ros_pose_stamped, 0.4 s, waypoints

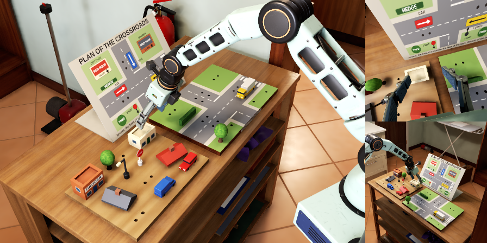R 657 280 107, 38 18 -91, 43 -90 0, 96. Camera -303 675 985, 66 -35 -66, -48 -88 -2
pose: {position: {x: 0.6574, y: 0.2795, z: 0.1068}, orientation: {x: -0.953, y: -0.216, z: -0.208, w: 0.047}}
gripper: {position: 0.0957}

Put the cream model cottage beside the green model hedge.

pose: {position: {x: 0.6536, y: 0.3182, z: 0.0868}, orientation: {x: -0.950, y: -0.218, z: -0.216, w: 0.047}}
